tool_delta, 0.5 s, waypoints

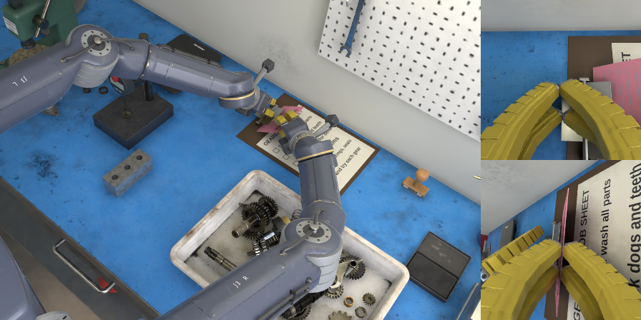R 183 1025 948, -21 45 87, 42 84 -33, 0. L 133 1042 1027, 37 74 56, 84 -2 -54, 0. Camera 1063, 5 78 62, 100 -7 0

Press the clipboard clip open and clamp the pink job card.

R502503502501499500501 L481502513501499502501
